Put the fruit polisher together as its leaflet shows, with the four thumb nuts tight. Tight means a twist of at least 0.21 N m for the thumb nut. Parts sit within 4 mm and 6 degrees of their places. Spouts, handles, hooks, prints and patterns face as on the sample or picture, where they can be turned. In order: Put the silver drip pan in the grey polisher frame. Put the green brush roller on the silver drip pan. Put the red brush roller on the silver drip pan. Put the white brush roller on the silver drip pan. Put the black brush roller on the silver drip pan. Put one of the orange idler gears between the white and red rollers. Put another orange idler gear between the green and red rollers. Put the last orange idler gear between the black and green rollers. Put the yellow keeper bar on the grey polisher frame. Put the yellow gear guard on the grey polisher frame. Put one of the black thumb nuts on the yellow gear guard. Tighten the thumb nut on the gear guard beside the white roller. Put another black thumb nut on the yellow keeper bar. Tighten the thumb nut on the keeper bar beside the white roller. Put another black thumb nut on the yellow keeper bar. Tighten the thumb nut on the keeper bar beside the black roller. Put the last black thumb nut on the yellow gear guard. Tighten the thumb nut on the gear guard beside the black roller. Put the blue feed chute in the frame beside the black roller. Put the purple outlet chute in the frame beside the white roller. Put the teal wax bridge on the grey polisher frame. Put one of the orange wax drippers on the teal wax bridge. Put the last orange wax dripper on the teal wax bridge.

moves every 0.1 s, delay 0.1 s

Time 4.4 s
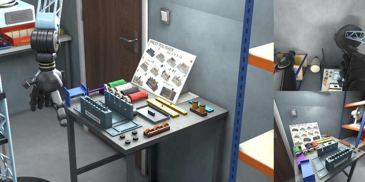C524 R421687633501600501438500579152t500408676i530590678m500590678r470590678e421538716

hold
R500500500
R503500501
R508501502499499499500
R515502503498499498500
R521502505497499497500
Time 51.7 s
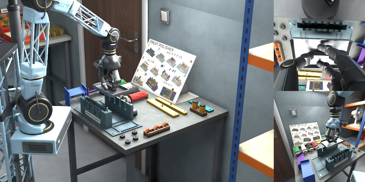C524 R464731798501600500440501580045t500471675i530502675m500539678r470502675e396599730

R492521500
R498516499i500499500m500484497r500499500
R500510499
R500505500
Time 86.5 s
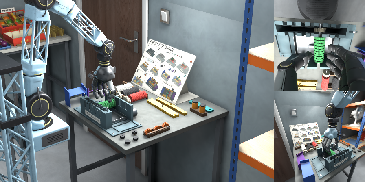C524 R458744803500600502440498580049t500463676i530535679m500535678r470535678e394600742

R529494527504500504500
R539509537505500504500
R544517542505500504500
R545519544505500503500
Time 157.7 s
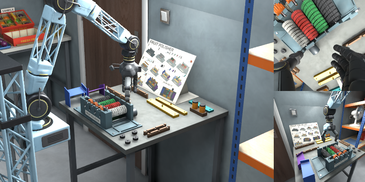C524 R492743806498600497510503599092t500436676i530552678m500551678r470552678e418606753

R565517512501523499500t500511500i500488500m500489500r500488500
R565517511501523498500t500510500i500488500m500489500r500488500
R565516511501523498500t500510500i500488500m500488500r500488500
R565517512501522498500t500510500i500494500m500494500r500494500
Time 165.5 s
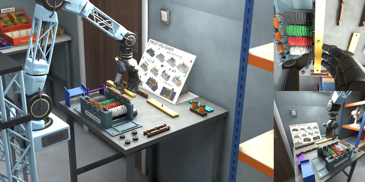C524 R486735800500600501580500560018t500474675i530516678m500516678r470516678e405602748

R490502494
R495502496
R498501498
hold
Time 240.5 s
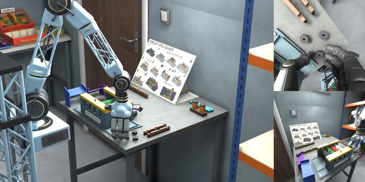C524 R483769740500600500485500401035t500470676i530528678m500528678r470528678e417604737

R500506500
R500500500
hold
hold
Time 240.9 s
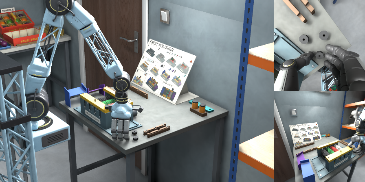C524 R483769740500600500485500401035t500470676i530528678m500528678r470528678e418605738

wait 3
Rt500501500i500499500m500499500r500499500
Rt500504500i500496500m500496500r500496500
Rt500508500i500492500m500492500r500492500
Rt500510500i500490500m500490500r500490500
Rt500505500i500495500m500495500r500495500
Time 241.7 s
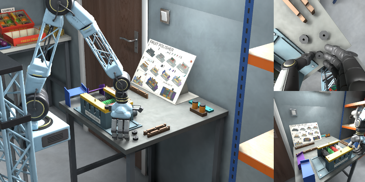C524 R483769740500600500485500401026t500474676i530523678m500523678r470523678e418605738

Rt500499500i500495500m500501500r500496500
Rt500503499i500500499m500497499r500500499
Rt500507497i500499499m500494498r500498499
Rt500510497i500498499m500493498r500497499
Rt500509497m500493498
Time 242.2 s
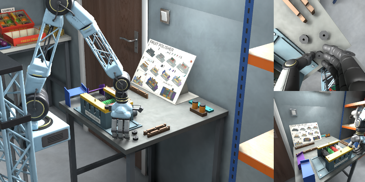C524 R483769740500600500485500401024t500476676i530518677m500523679r470518677e418605738

Rm500492497
Rt500508498i500498500m500491498
Rr500499500
R500499500
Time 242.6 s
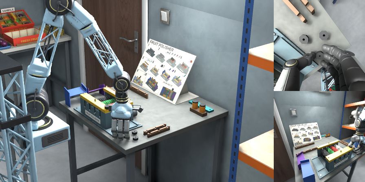C524 R483769740500600500485500401022t500478675i530515677m500523679r470515677e418605738

R500498500m500489497r500499500
R500496500
R500494500
R500493500
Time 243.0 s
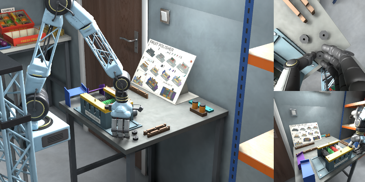C524 R483768740500600500485500401022t500479675i530515677m500524679r470514677e417604738

R500492500
R500491500
R500489500
R500487500
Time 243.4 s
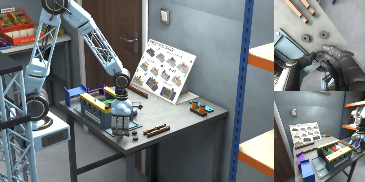C524 R482765740500600500485500401022t500479675i530515677m500524679r470514677e414603737

R500486500i500499500m500487496r500499500
R500487500500498500500
R500489500501496500500
R500490500501490501500
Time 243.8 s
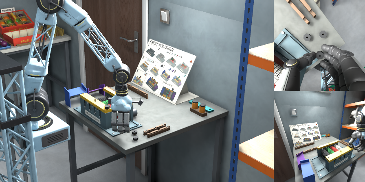C524 R483759740500600500487500401022t500479675i530514677m500524679r470514677e409602736

R500490500500482501500
R500488500500473500500
R500485500500467500500
R500483500500463500500
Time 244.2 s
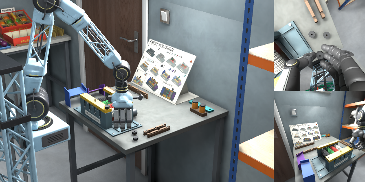C524 R482755740500600500516500401022t500479675i530514677m500524679r470513677e405601735

R501483502500462500500
R501484505501463500500
R501486508501465500500
R502489509500468501500
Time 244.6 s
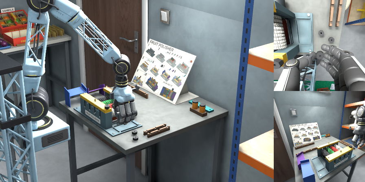C524 R483748742500600500563500422022t500479675i530514677m500524679r470513677e399600733

R501491508500471500500
R501494508500470500500
R501494509500467500500
R502494511500464500500
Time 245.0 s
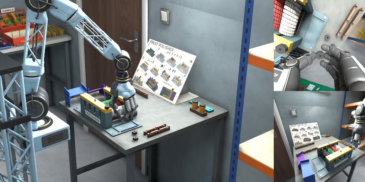C524 R483745745500600500590500457022t500479675i530514677m500524679r470513677e397600733

R502494512501462500500
R501495513501462500500
R502495514500462500500
R502495516500462500500
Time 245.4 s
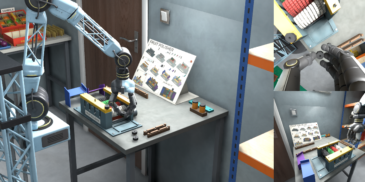C524 R484742750500600500600500508022t500479675i530514677m500524679r470513677e396600734

R502495517500461500500
R502495517501461501500
R502495516501462501500
R503495516501462500500
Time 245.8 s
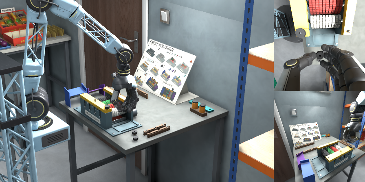C524 R484740757499600500581500559022t500479675i530514677m500524679r470513677e396600735

R503495517500462499500
R502495517500462500500
R502495517500461500500m500486495
R502495517501461500500
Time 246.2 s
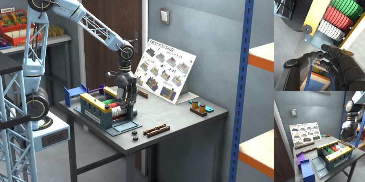C524 R485738764499600500539500592022t500479675i530514677m500524679r470513677e397600736

R502495516501462500500
R502495516500462500500
R503495516500462500500
R503495516501462500500
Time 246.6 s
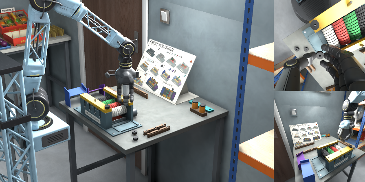C524 R486736770500600500485500599021t500478676i530514677m500523679r470513677e398600737

R502496515501462500500
R501497514500461500500
R501497514500461500500
R502497513501462500500
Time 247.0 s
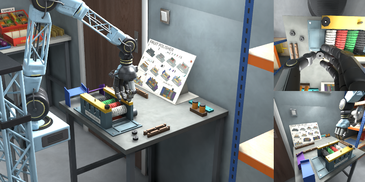C524 R487735776499600500436500577021t500478676i530514677m500523679r470513677e400600738

R502497511501462500500
R501498510501464499500
R501499509500467499500
R501499507500473500500
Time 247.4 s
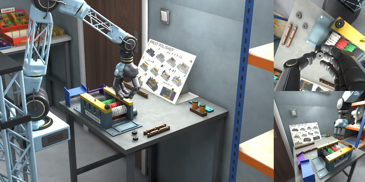C524 R487734781500600501406500535021t500478676i530514677m500523679r470513677e401601738

R502499506500479500500
R502500509500483500500
R501500512500484500500
R501501511500485500500
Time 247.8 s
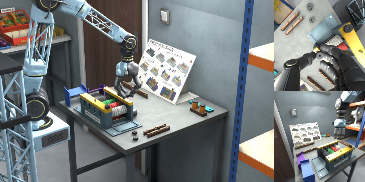C524 R488733784500600500400500505021t500478676i530514677m500523679r470513677e402601739

R501502506500488500500
R500502502501492500500
R500502501501495500500
hold
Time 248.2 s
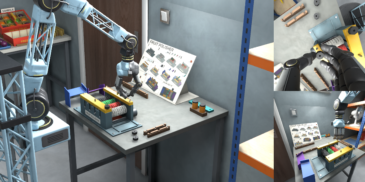C524 R488734787500600500401500490021t500478676i530514677m500523679r470513677e404601740

hold
R500500500500500500500
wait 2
R501500499
R502501498
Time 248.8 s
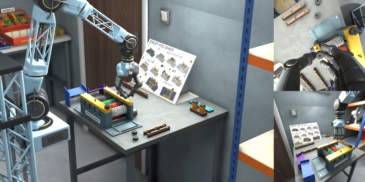C524 R488735787500600500401500488021t500478676i530514677m500523679r470513677e404601740

R504502497
R504502497
R504502496
R504502496
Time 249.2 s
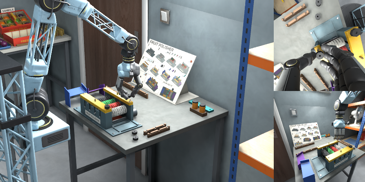C524 R489735786500600501401500489021t500478676i530514677m500523679r470513677e405602740

R505503496
R504503497
R502504499
R500505500
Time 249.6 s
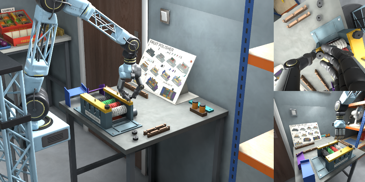C524 R491736784500600501401500488021t500478676i530514677m500523679r470513677e407602740

R500507500
R500506500
R500506500
R500506500
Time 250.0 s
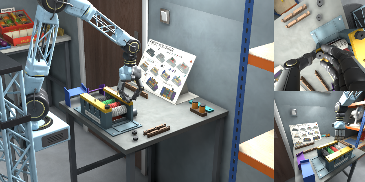C524 R491739785500600501401500489021t500478676i530514677m500523679r470513677e409602740

R500506500
R500499500
R500499500
hold
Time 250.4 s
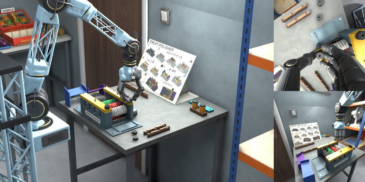C524 R491739784500600501401500488022t500478676i530514677m500523678r470513677e409602740

hold
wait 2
R500501500499507500500t500508498i500499500m500486496r500499500
R500501500499515499500t500509497i500499499r500498499
R500501500499525499500
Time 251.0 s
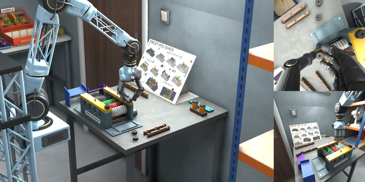C524 R491740784500600500400500495022t500478676i530514677m500523678r470513677e409602740

R500501499500532499500
R500501500500539500500
R500500500500543500500
R500501500500545500500
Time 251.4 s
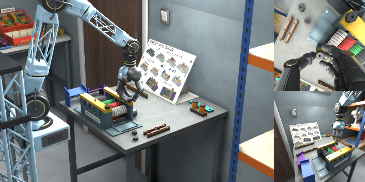C524 R491740784500600500409500540021t500478676i530513676m500523678r470512676e408602741

R500501500500545499500
R500501500500545499500
R500500500500545500500
R500500500500545500500
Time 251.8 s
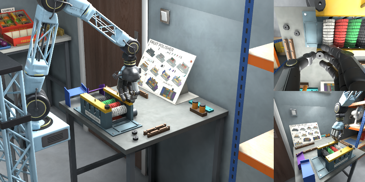C524 R491740784501600500450500587021t500478676i530513676m500523678r470512676e408602742

R500501500500545500500
R500501501500544500500
R500501501500544500500
R500500500500545500500
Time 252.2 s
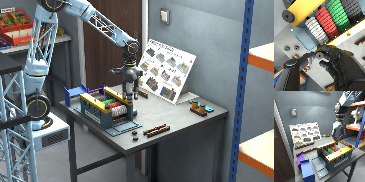C524 R491740784500600500511500599021t500477676i530513676m500522678r470512676e407602743

R500500500500545500500
R501501500500545500500
R500500501499545500500
R500500501499545500500
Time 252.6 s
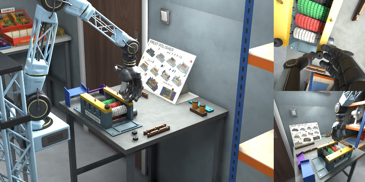C524 R491740784500600500568500574021t500477676i530513676m500522678r470512676e407602744

R501501501500545499500
R501500500500545499500
R500500500500544500500
R501501500500544500500
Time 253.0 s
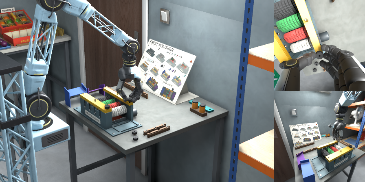C524 R491740784500600500598500519021t500477676i530513676m500522678r470512676e406602745

R501500500500545500500
R501500500500545500500
R501500500500545500500
R501500500500545499500
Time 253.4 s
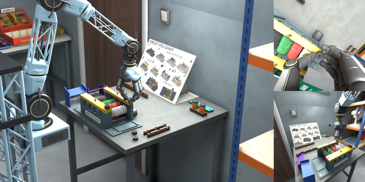C524 R491740784500600500591500458021t500477676i530513676m500521678r470512676e406602746

R501500500500545499500
R501500500500545500500
R501500500500545500500
R501500500500545500500
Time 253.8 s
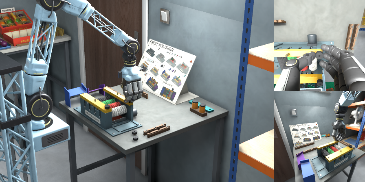C524 R491740784500600500548500412021t500477676i530513676m500522678r470512676e405602747

R501500500500544499500
R501500500500544500500
R501500500500545500500
R501500500500545500500
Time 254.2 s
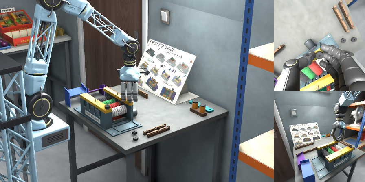C524 R491740784500600500488500401021t500477676i530513676m500522679r470512676e405602749

R501500500500545499500
R501500500500545499500
R501500500500538500500
R501500500500525500500
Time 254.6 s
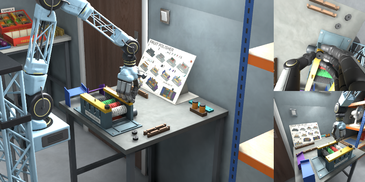C524 R491740785500600500431500427021t500477676i530513676m500522679r470512676e404602750

R501500500500514500500
R500500499500510500500
R500500500500509500500
R500500500500509500500
